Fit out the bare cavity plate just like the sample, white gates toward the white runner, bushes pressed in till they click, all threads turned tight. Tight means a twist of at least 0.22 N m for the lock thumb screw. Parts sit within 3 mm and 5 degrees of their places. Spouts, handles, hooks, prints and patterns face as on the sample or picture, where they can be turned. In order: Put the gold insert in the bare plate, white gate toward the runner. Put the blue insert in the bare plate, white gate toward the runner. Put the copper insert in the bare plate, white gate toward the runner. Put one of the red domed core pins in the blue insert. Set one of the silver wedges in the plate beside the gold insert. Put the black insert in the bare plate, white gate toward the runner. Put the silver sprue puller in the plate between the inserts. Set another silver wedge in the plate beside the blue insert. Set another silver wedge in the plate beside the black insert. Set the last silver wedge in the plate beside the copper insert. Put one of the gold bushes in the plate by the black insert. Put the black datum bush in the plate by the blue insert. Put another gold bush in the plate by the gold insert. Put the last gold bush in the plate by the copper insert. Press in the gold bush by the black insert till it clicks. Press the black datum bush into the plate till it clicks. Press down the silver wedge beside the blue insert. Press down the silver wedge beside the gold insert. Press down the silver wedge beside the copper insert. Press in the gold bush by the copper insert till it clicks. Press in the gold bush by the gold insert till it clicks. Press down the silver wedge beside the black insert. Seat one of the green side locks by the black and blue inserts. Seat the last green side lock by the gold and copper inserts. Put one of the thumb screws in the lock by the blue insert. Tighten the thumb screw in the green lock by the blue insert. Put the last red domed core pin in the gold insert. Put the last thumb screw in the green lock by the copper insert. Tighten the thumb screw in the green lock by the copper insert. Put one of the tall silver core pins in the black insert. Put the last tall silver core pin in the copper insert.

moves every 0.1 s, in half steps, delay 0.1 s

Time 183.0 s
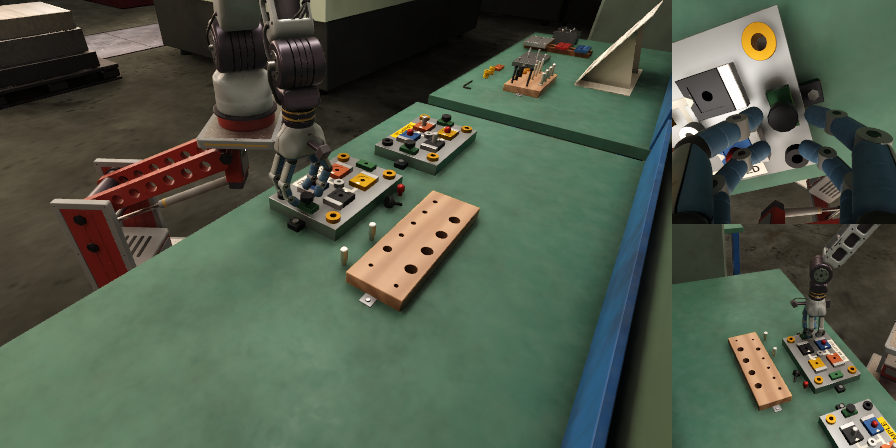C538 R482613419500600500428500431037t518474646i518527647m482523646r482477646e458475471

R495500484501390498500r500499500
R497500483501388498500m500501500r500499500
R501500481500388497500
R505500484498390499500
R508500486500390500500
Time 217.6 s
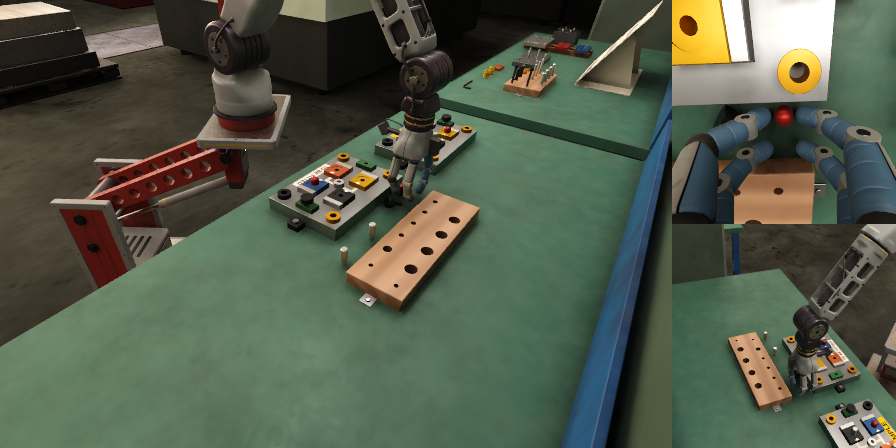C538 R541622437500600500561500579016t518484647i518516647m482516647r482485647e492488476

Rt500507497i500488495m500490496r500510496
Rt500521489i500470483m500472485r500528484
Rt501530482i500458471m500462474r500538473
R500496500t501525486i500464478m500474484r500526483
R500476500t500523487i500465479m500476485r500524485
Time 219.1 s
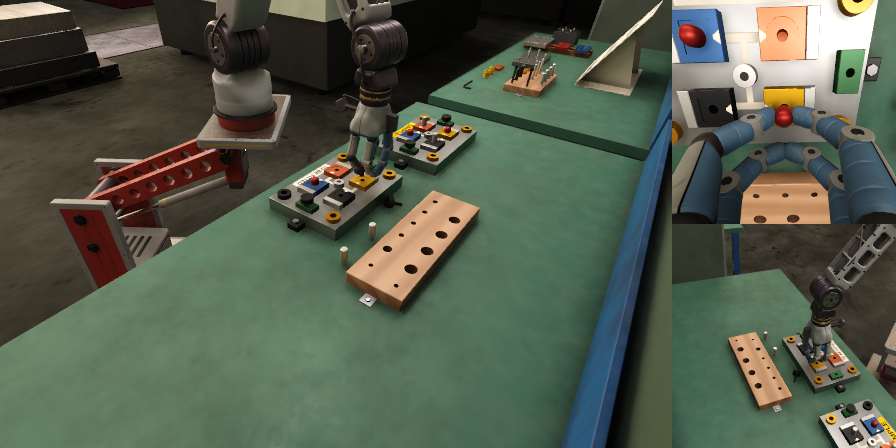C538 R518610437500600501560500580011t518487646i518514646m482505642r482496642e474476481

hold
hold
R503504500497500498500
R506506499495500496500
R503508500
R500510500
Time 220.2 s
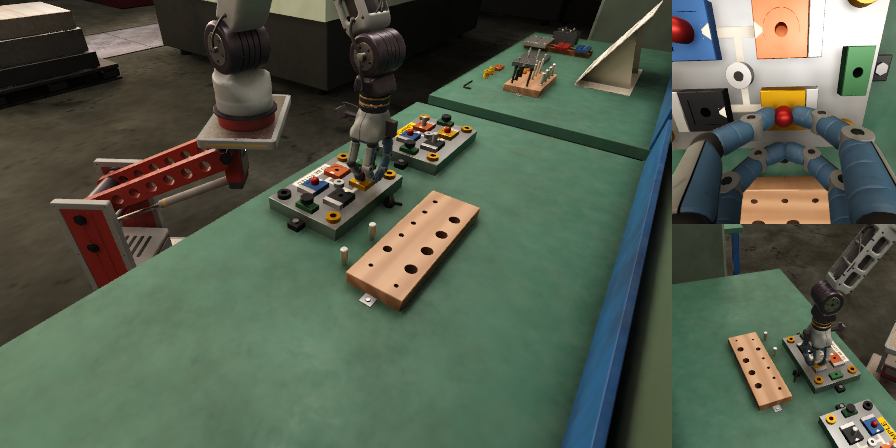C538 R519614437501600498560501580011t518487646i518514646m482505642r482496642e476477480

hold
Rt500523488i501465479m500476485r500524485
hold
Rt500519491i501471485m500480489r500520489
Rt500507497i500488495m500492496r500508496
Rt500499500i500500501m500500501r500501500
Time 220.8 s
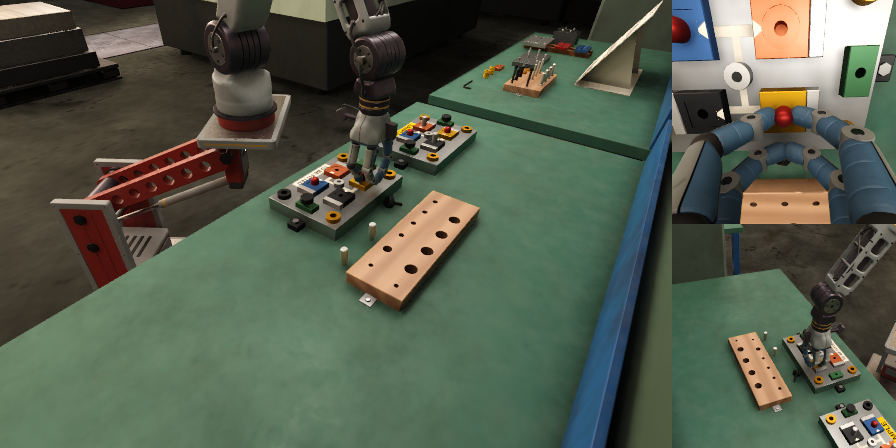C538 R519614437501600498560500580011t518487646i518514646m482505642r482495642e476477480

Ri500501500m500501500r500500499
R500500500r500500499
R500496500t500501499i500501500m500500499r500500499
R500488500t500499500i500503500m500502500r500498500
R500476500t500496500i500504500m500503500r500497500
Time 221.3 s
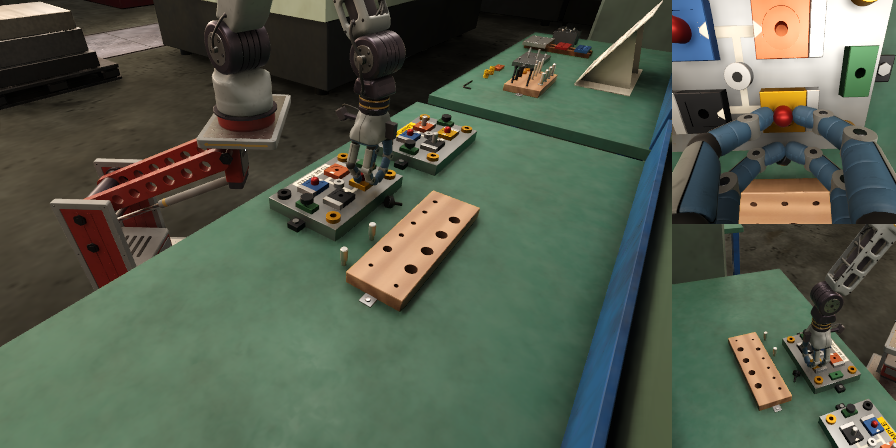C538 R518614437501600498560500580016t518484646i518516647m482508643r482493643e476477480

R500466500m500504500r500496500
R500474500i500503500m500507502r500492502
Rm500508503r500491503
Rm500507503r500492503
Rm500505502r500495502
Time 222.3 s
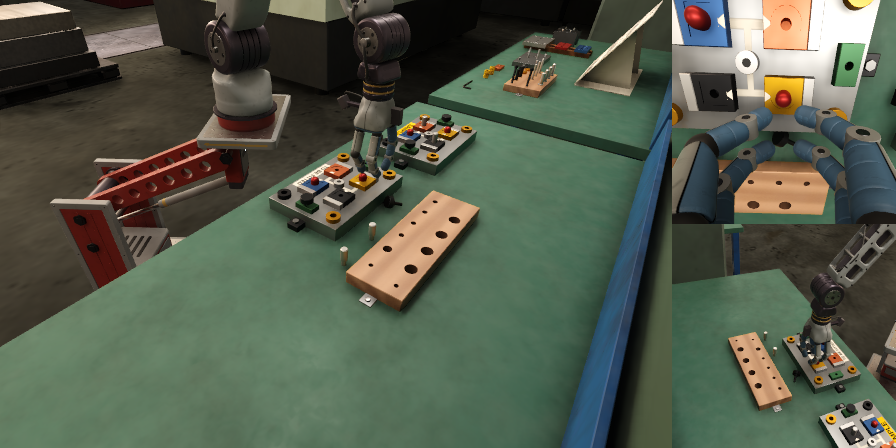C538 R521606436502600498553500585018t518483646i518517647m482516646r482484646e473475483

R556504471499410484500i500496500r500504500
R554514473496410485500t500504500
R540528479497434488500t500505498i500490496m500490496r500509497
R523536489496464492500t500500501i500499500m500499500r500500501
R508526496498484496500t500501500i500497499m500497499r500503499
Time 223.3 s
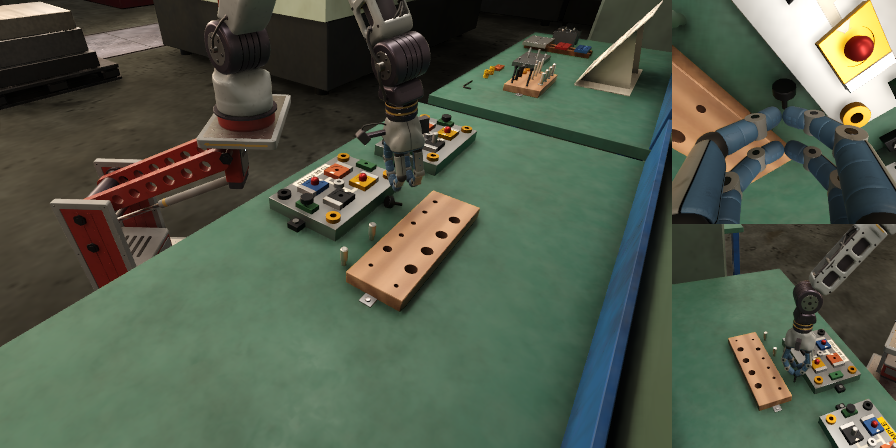C538 R536612429515599503477500597004t519489646i518510646m482510646r482490646e480482474

R500508500
R497512500
R497512500
R499512502
R500512500
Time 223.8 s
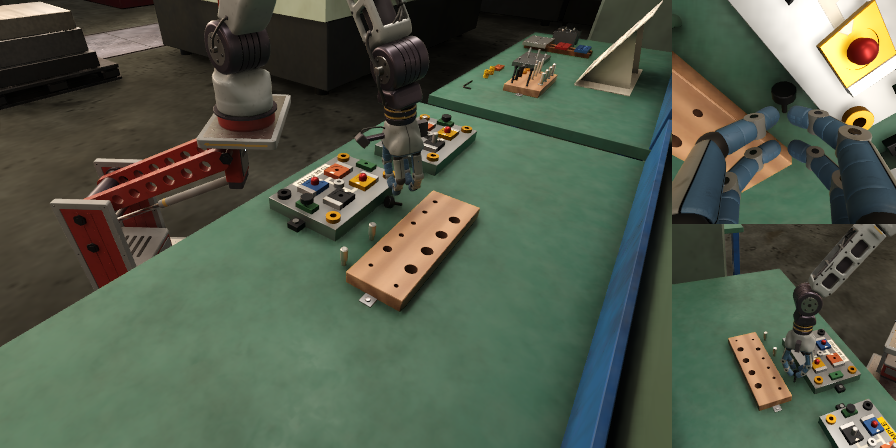C538 R535614429515599503477500597007t518489647i518511646m482511646r482489647e481483473

R498512499
R498512499
R499510502
R499510502
R500512500
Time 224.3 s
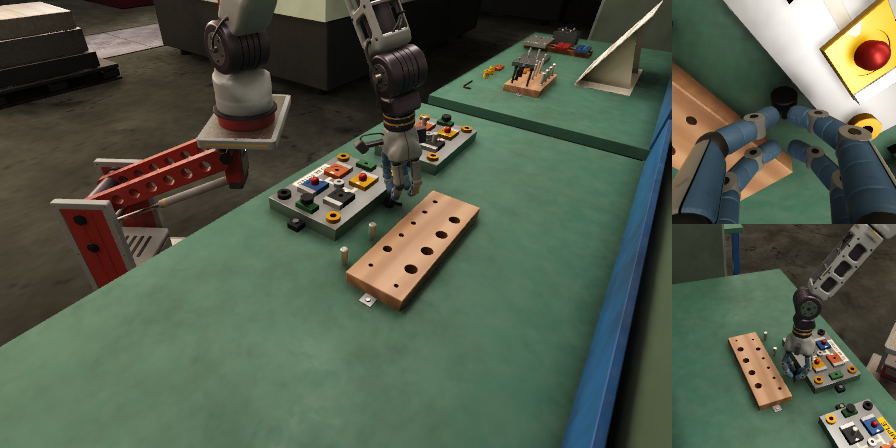C538 R535617429515599503477500597007t518489647i518511646m482511646r482489647e482484472

R500512500
R500512500
R500500500
hold
Ri500498500
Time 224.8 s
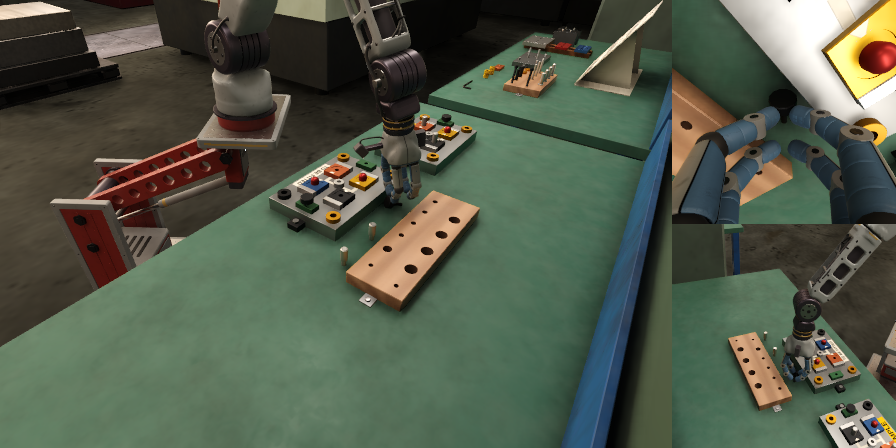C538 R535619429515599503477500597008t518489647i518513647m482511646r482489647e483485471

Ri500499500
hold
hold
R501502491501532498500t501500499
R501504481501566498500
R501504478500578500500
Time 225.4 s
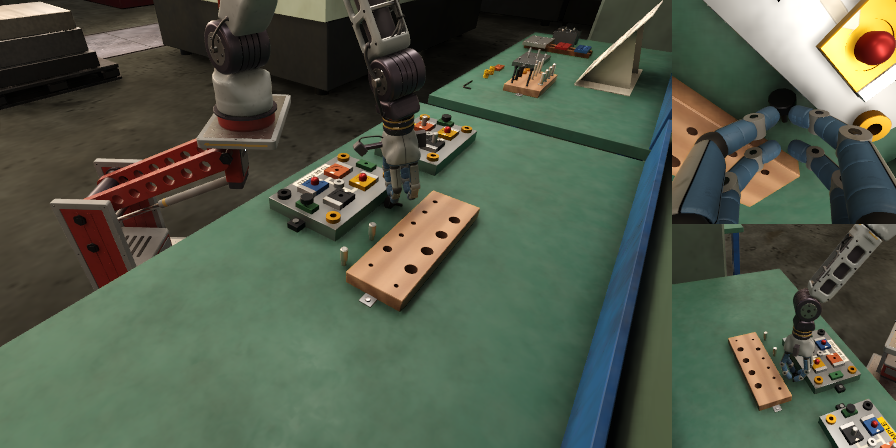C538 R535619428516599501493500600008t518489646i518512647m482511646r482489647e483485471

R501504478499578502500
R500502480500580500500i500498499
R497502483500580500500t500500501
R495502489499578502500t500499501i500497499m500499500r500502500
R496502492499572502500t500503498i500493497m500493497r500507497
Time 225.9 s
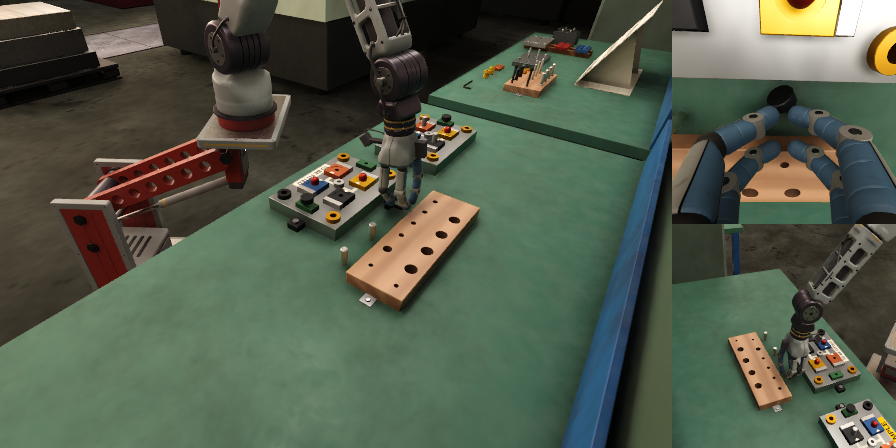C538 R535619423512599491561500579007t519489646i518511646m482511646r482489647e484485472

R496502495498546499500t499500500i500500501m500501500r500499500
R498500499i500502501m500502501r500498501
R500486500500504500500t500498502
R500474500
R500464500
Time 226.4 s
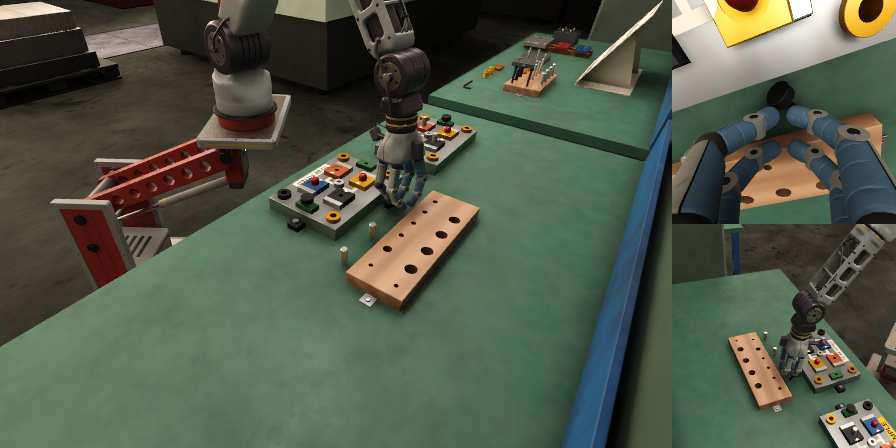C538 R534617422509599487581500559006t518488647i518511646m482511646r482489647e484484473

R500462500
R500474500
hold
hold
hold
R496490505506490495500t500498500i500503500m500503500r500497500
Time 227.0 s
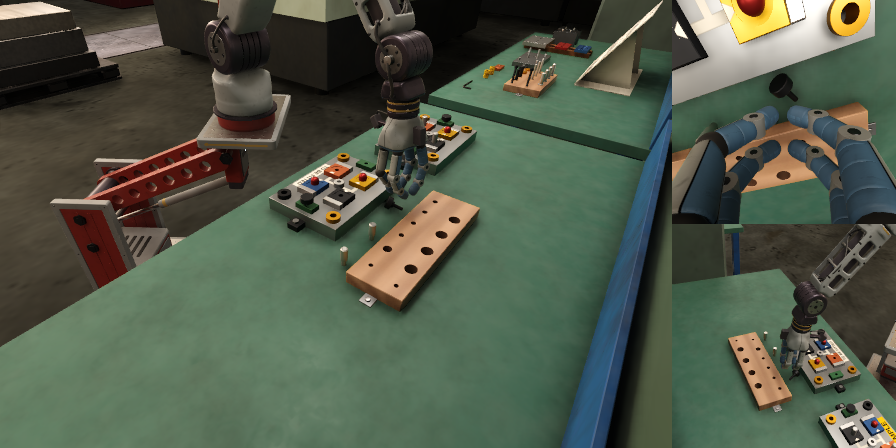C538 R534611422509599487581500559007t519488647i518511646m482511647r482489647e481481476

R494482508511478488500t500494500i500507500m500507500r500493500
R491490509511470481500t500491500i500510500m500510500r500490500
R491506509513464475500t500489500i500511500m500511500r500489500
R492510507511462471500t500489499i500512500m500512500r500489499
R495516504507466470500t500489499i500512500m500512500r500488499
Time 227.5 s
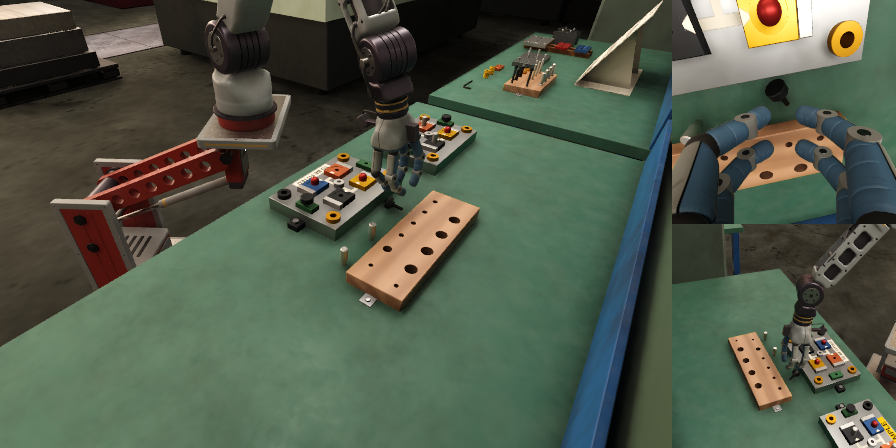C538 R533610424526597501563482575029t519477647i518522646m482522647r482478647e475480472

R499524502502472474500t500489500i500512500m500512500r500488500
R499522502500482483500t500489500i500511500m500511500r500488500
R500510500499492492500t500492500i500509500m500509500r500491500
Rt500495500r500494500
hold
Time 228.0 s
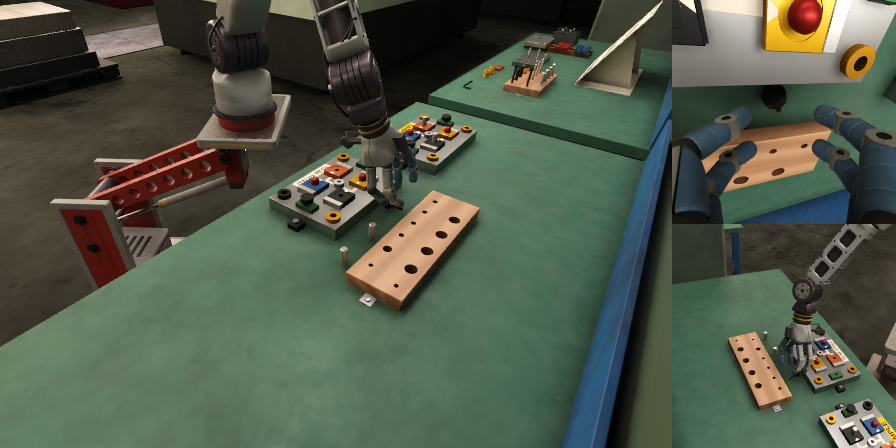C538 R532614425540591508546473585059t519462647i518537647m482537647r482463646e473482468

Rt500501500i500499500m500499500r500501500
R497514500500502500500t500504500i500496500m500495500r500505500
R496538499500506500500t500508500i500492500m500492500r500508500
R498544499t500510500i500490500m500490500r500510500
R498530499t500511500i500489500m500489500r500511500
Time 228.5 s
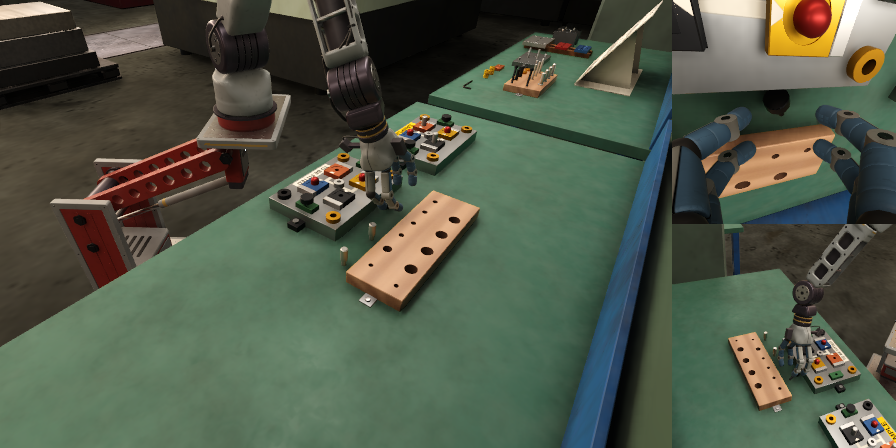C538 R532617425540591507547473584055t519464647i518536647m482535647r482465646e475484466

R500516500500502500500t500511500i500488500m500488500r500512500
Rt500511500i500488500m500488500r500512500
Rt500510500i500488500m500489500r500512500
Rt500505498i500491497m500491497r500509497
Rt500520490i500469484m500472485r500528485
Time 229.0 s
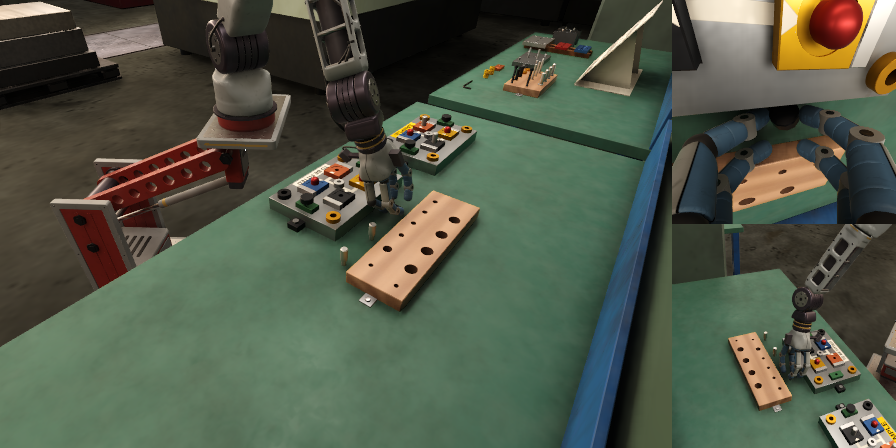C538 R532622425540591507548473583024t518481647i518521647m482519647r482482647e476486464

Rt500533480i500452467m500458469r500541470
Rt500530484i500459474m500470480r500529481
Rt500522489i500466482m500482490r500517491
Rt500516493i500474488m500490496r500509496
R499486502500498503500r500510496
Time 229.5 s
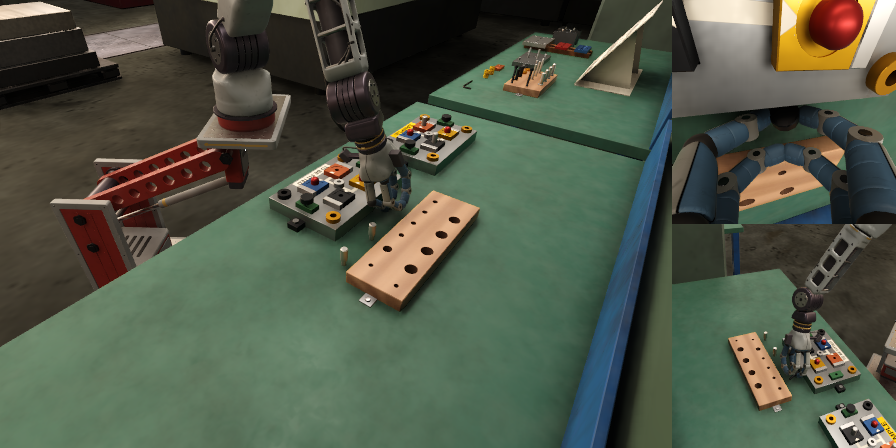C538 R532622425540591507548473583021t518483645i518519646m482505640r482495640e476486463

R499466502499494504500m500489495
R497450510497476510500
R495448524496452522500
R495454534494436535500t500523489i500465481m500481488r500519489
R491466543488428543500t500527487i500461477m500476485r500523485
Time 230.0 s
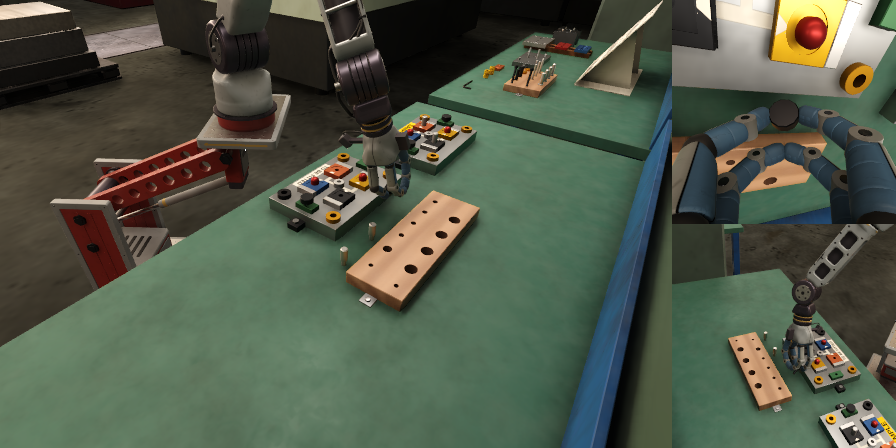C538 R531613428531594512534478591021t518482645i518519646m482506641r482494641e475482469

R488476551482426549500t500530483i500456471m500472480r500527480
R487486555477426552500t500533480i500453466m500468476r500531476
R489494559471426553500t500536477i500449461m500465471r500534472
R488498561465426551500r500534473
R485500561463428547500t500535478
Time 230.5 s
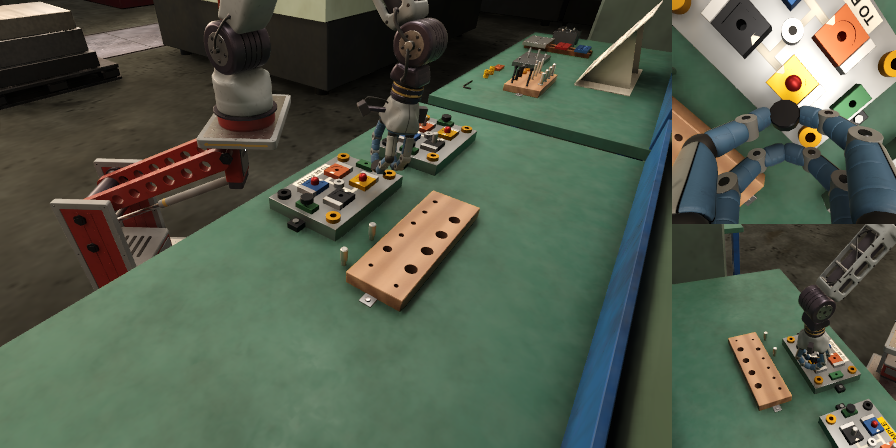C538 R526607442477597493468499595020t518483644i518519646m482504640r482495640e487480487

R485502561461428546500m500466472
R483502564461428543500
R482504566463430537500t500531483i500453468m500470478r500530479
R482508559470444528500t500525487i500459475m500476484r500523485
R485516544481468516500t500520492i500467483m500484491r500516492
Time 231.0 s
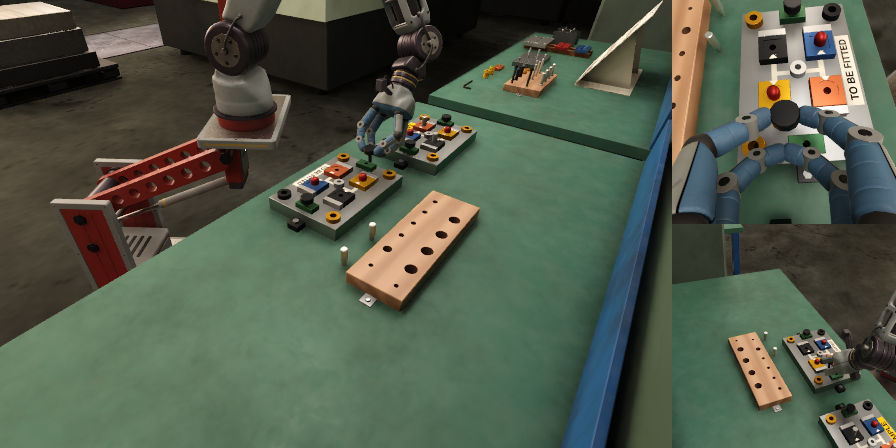C538 R522607458465573441416504554020t518483645i518519646m482505641r482495640e497481507

R490518527492488507500t500515494i500473487m500490495r500510495
Rr500510495
R499504502
hold
R500500500
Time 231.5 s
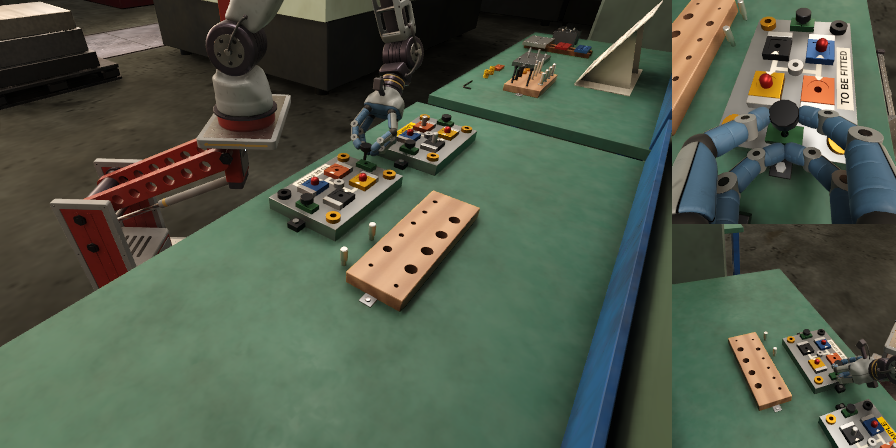C538 R520610462468568434411503546021t518482645i518519646m482505641r482494641e500483510

R502502501
R503506502
R503510502
R503510502498500499500
R502506501
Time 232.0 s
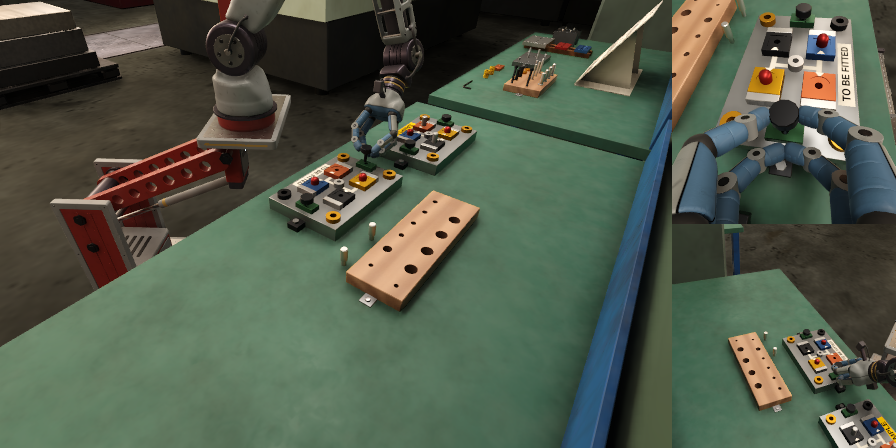C538 R520612463468568434411503546021t518482645i518519646m482505641r482494641e501483510

hold
R500504500
R500508500t500520491i500468484m500484491r500516491
R500510500t500525488i500463479m500479487r500521487
R500512500t500528485i500458474m500474482r500526483
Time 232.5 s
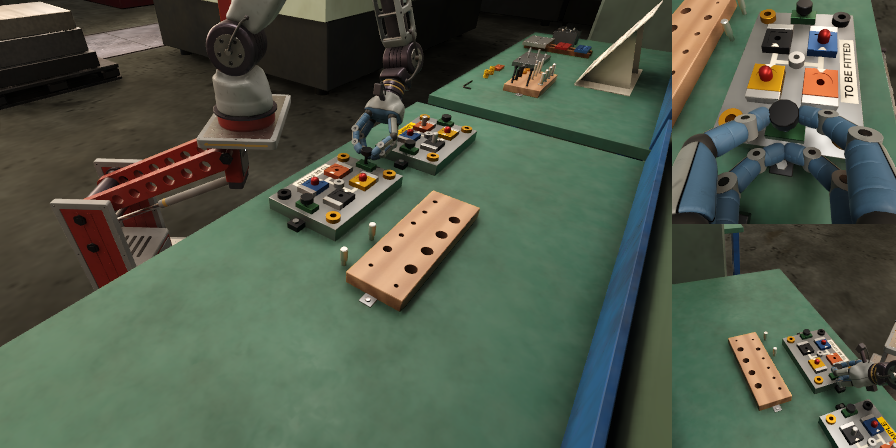C538 R521613463468567433411503546021t518482645i518519646m482505641r482495641e502484510

R500498500t500532482i500454469m500470478r500529479
Rt500533481i500453466m500468476r500531477
hold
R500502500
hold
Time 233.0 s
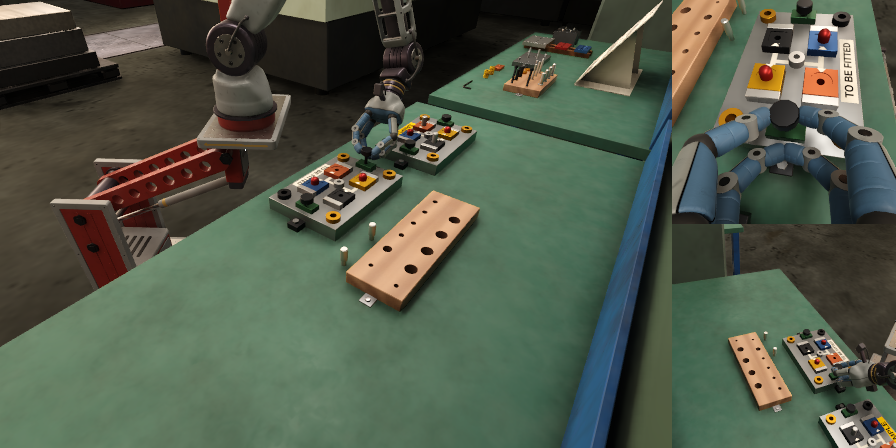C538 R521613463468567433411503546020t518483645i518519646m482505641r482495641e502484510

hold
Rt500536478i500449461m500465472r500534472
R500498500
R500494500
hold
R500498500501500498500
hold
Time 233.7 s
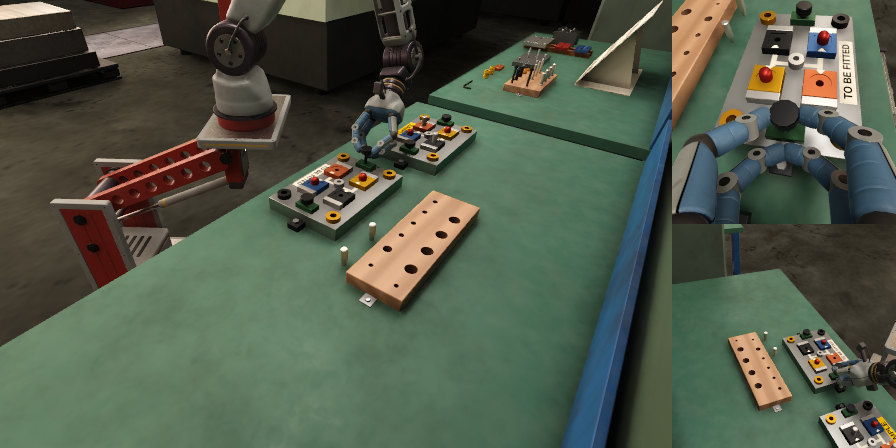C538 R521612463468568434411503546020t518483645i518519646m482504641r482495640e501484510

hold
R500504500
R500508500
R500512500
R500512500
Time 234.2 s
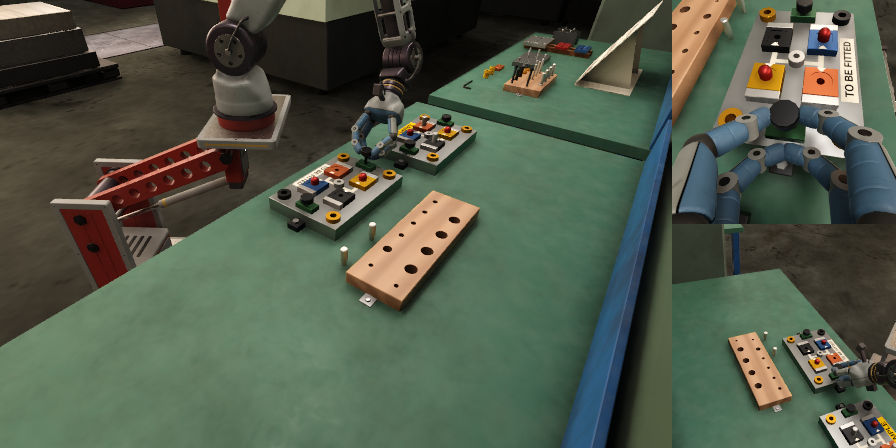C538 R521613463469568434411504546020t518483645i518519646m482504641r482495640e502484510

R500512500
R500508500
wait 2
Rt500534479i500451463m500467473r500533474
R500500500498500499500t500518492i500472487m500482489r500518490
Rt500499500i500499500m500499500r500501500
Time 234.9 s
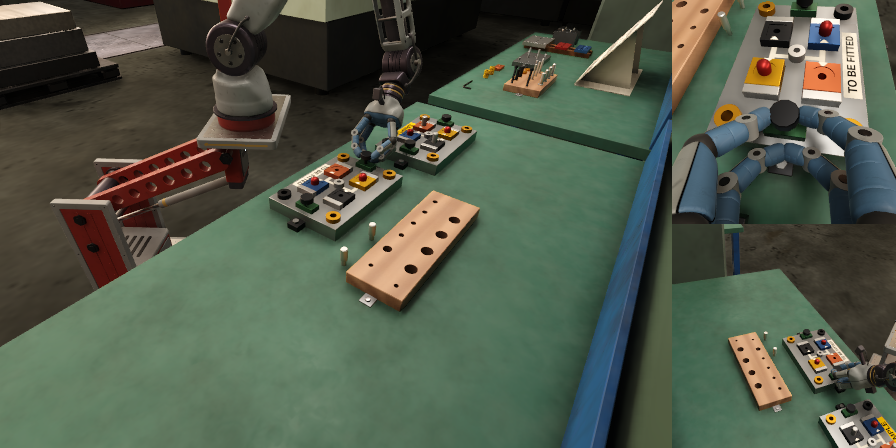C538 R521616463469568434411504546020t518483645i518519646m482504641r482495640e504486510

Ri500500501m500500501r500500501
R500500500503502500500i500500499m500500499r500500499
R500498500517506490500t500500499i500500499m500500499r500500499
R500494500535510479500t500499500i500500499m500501499r500500499
R501488498550522469500t500495500i500504500m500505501r500494501
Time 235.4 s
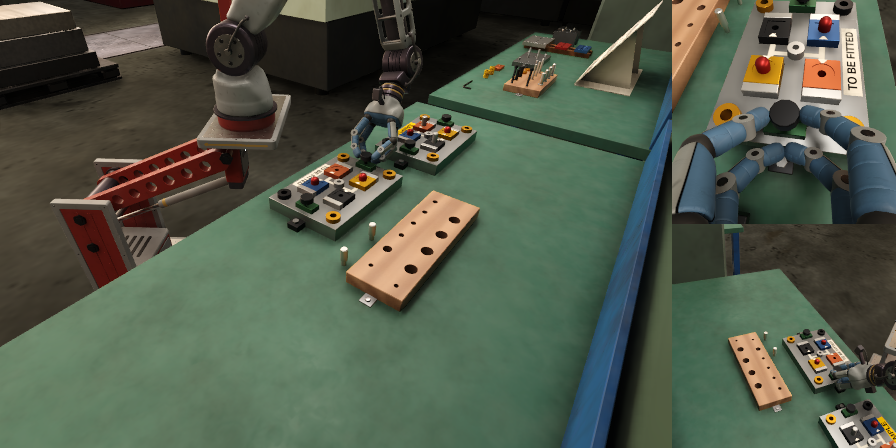C538 R521616463469572437412504548025t518480645i518522646m482507641r482493641e502484509

R504490495557534462500t500493501m500513503r500487503
R503490492556534461500t500492501m500515504r500485504
R503490492550522465500t500497501m500513504r500488504
R499492494546514467500t500501500r500493502
R499494494536510472500t500503500m500504501r500496501
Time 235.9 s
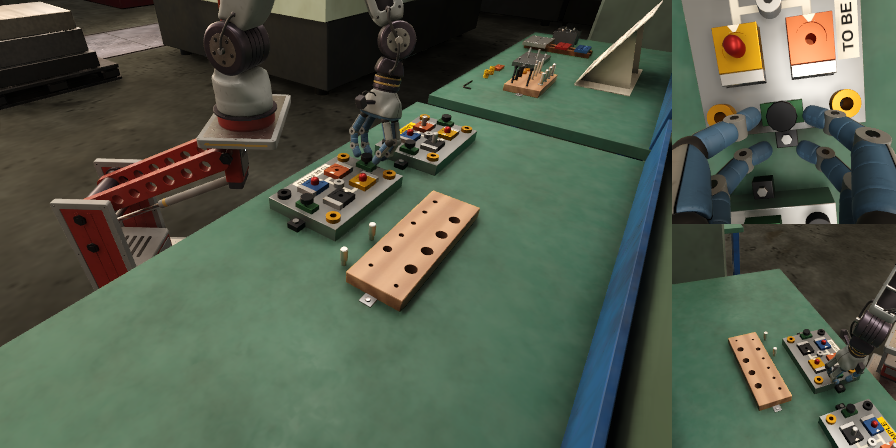C538 R522614463488598484427502568038t518471646i518525646m482521645r482479645e482474497

hold
R502500501505502496500
Rm500501500
hold
R500500500t500502500i500498500m500497500r500502500
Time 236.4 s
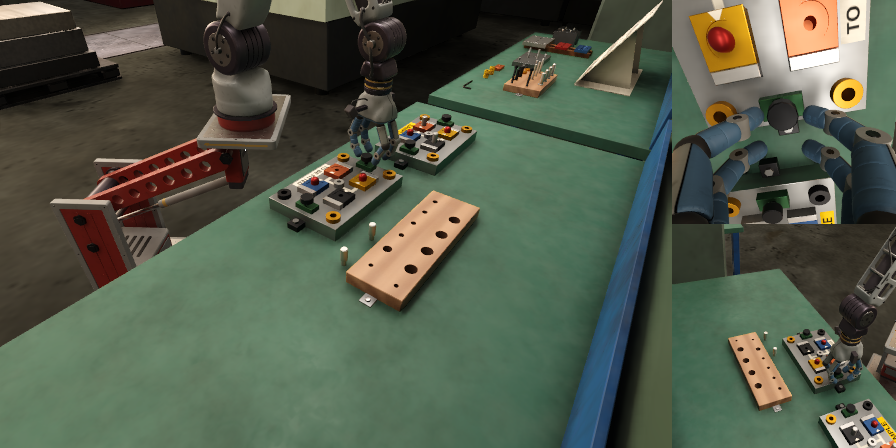C538 R522613463500600500431500572035t518474646i518525646m482525646r482475646e477473493

R500498497t500506500i500496500m500496500r500504500
R500498497500504500500t500504500m500496500
R500498497500508500500t500504500i500496500m500496500r500504500
R502500497500518500500t500501500i500496500m500496500r500504500
R504500495500534500500t500499500i500496500m500496500
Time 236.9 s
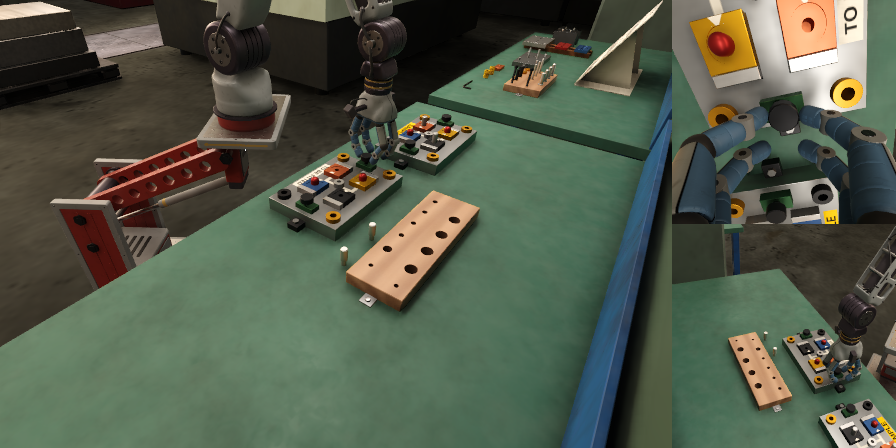C538 R522613462500600500434500575026t518479646i518521646m482521646r482479646e477473492

R505500494500558500500t500501500i500499500m500500501r500499500
R507500488499588502500t500515495i500480492m500481492r500519493
R505500484499608502500t500530486i500460477m500461477r500538478
R500500483500614500500t500538476i500449461m500453463r500547464
R497500483500616500500t500534480i500453467m500469477r500532477
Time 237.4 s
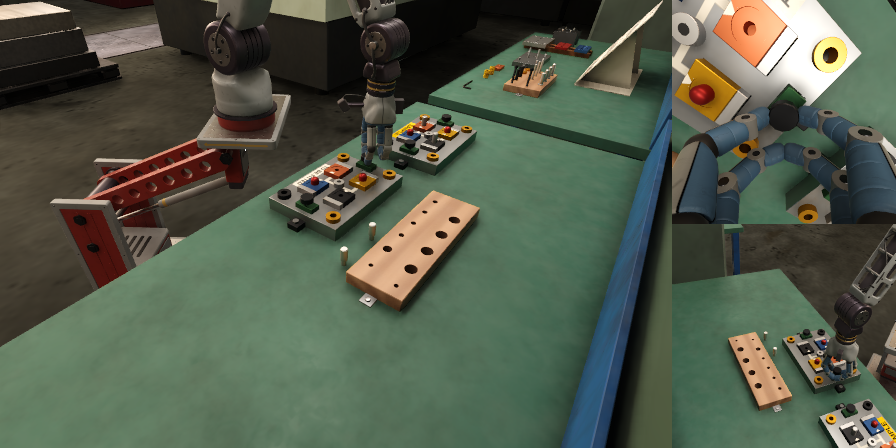C538 R523613459500600500501500600021t518482646i518518646m482504640r482495641e477474491

R495500484499616502500t500532483i500457473m500473482r500528482
R491498486499616502500t500529486i500460477m500476486r500525486
R488498489500616500500t500527487i500462479m500478488r500523487
R486500492500616500500t500525488i500464481m500480489r500521488
R484500495499616502500t500524489i500467484m500482490r500518490
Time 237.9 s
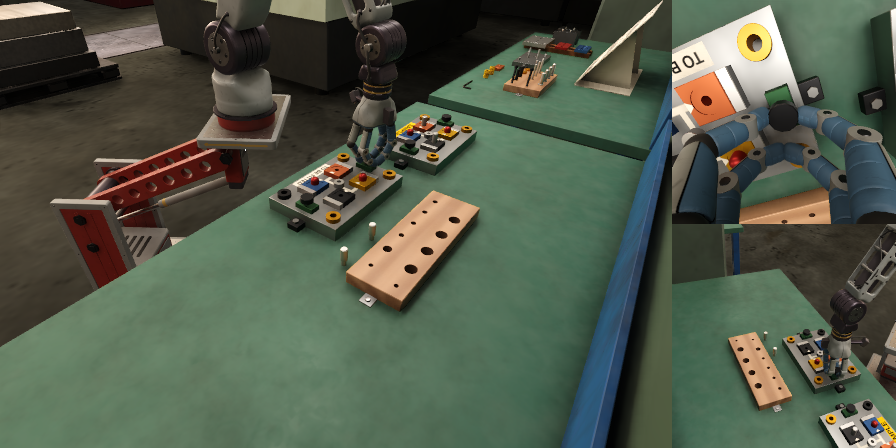C538 R521613455501600500589499547021t518482646i518518646m482505641r482495641e476474489

R484500498499616502500t500522491i500470486m500484492r500516492
R483500503500618500500t500520491i500472487m500486493r500514493
R484500505500618500500t501520492i500473489m500487494r500513494
R486500509500616500500t501518493i500475490m500489495r500511495
R488500513499616502500i500476490m500490495r500510495
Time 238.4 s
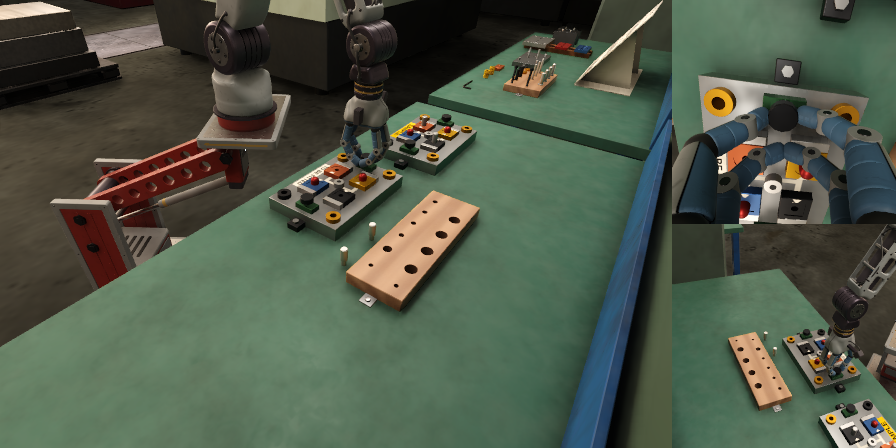C538 R516613455500600500583500444021t518481646i518518646m482505642r482494642e474473489

R491500516499616502500t500517494i500478491m500491496r500509496
R494500518500616500500t500516494i500479491m500493496r500508496
R497500518500616500500t500515494i500480492m500494497r500506497
R501500518500616500500t500514495i500482494m500495498r500505498
R507500518500616500500t500513495i500483494m500496498r500504498
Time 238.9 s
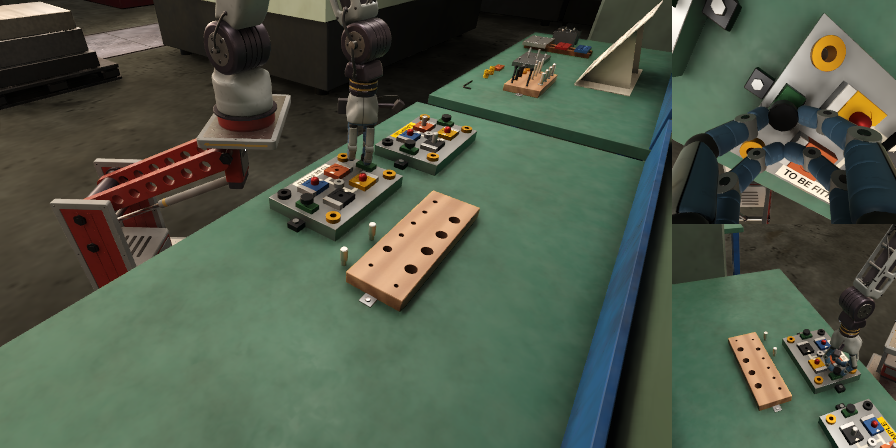C538 R514613460500600500479500402022t518481647i518519646m482506642r482494643e472471492

R508500516500616500500i500484494r500503498
R512500514499616502500t501511496m500498499r500503499
R515502511499616502500i499485495r500502499
R517502507500618500500i499484494m500497499r500503499
R518500503500618500500
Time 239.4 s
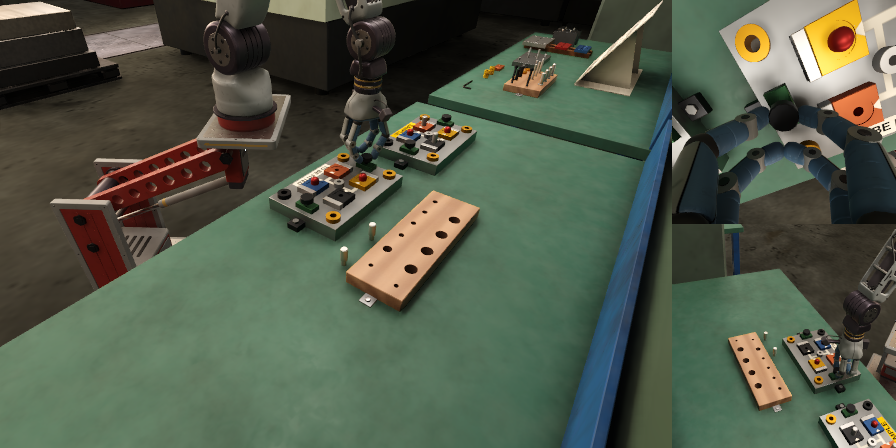C538 R517613463500600500408500462022t519481647i518519647m482506642r482493643e474471493

R518500499500616500500
R514502498500594500500
R507500498500550500500
hold
hold
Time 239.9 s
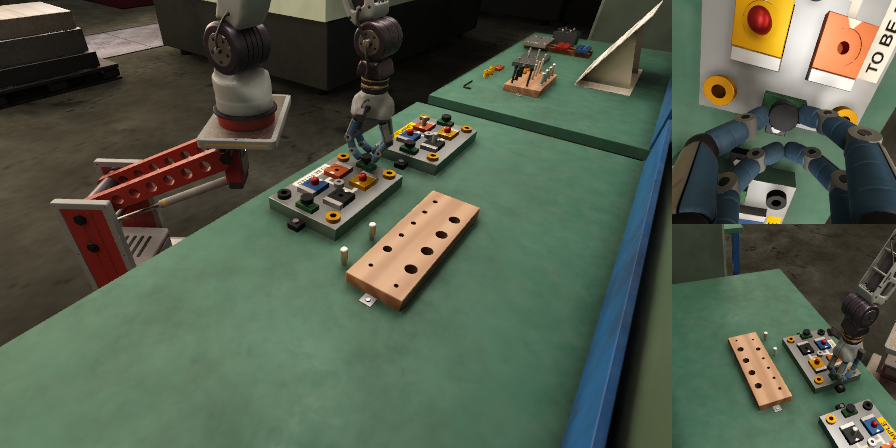C538 R520613463500600500407500536022t519481647i518519647m482506643r482493643e476472493

R498500499500492500500t500509497i500487496m500498499
R497500500500478500500t500504499i500495499m500499500r500501500
R492500501500444500500t500499500i500501500m500501500r500499500
R484500501500408500500
R483500500501392498500t500499500m500501500r500499500
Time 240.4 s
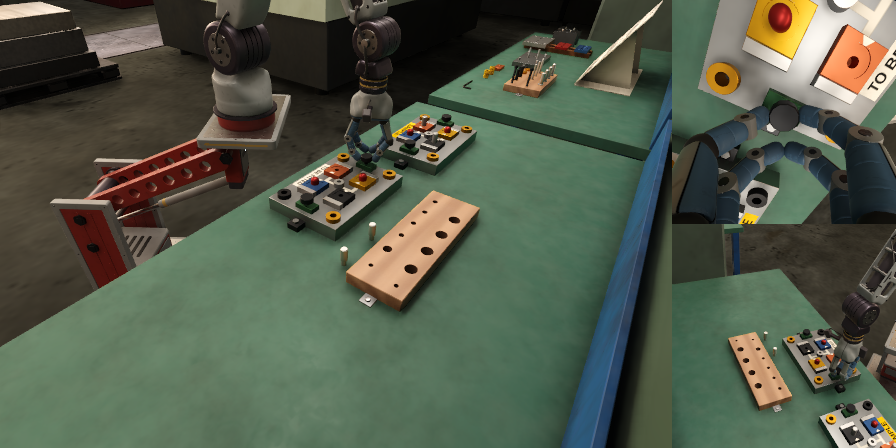C538 R519613463500600500400500507025t519480647i518521647m482507643r482492643e475472493

R484500495501390498500t500499500i500500499m500501500r500499500
R486500492500390500500t500498500i500502500m500503500r500497500
R488500489500388500500t500493500i500507500m500510502r500490502
R489500487500388500500i500506500m500514503r500487503
R491500486501390498500t500497500i500503500m500513503r500488503
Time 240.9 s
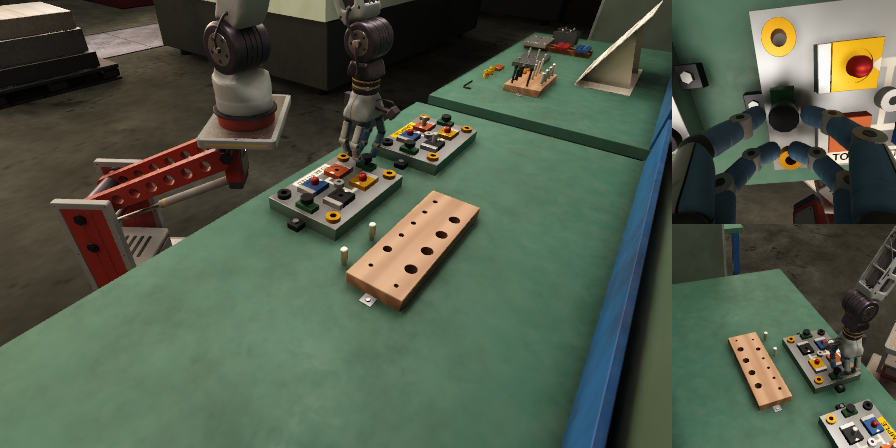C538 R515613462500600500442500418034t519475647i518525647m482513644r482486644e473471493

R495500484501390498500t500501500m500509502r500492502
R499500482500388500500i500499500m500505501r500495501
R505500484500388500500
R506500485500388500500r500498500
R508500486500390500500m500501500
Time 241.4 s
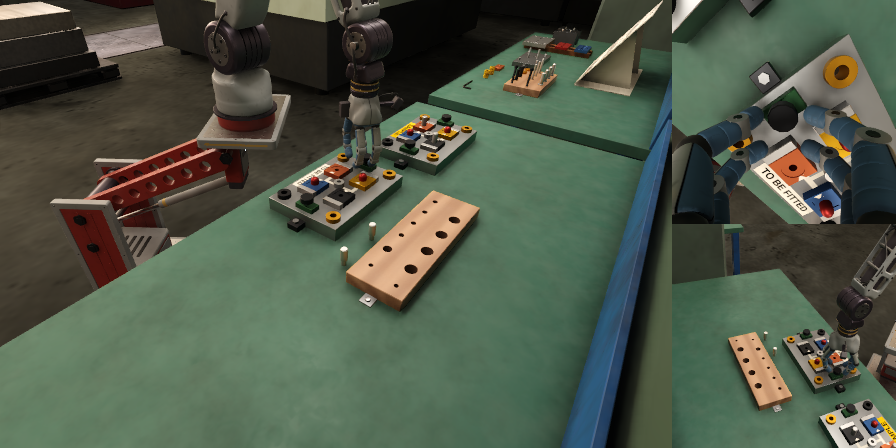C538 R515613457500600500540500409036t519474647i518526647m482524646r482476647e473472491

R511500488501390498500
R514502491501390498500
R516500492500388500500
R518500496500388500500
R517500500501390498500
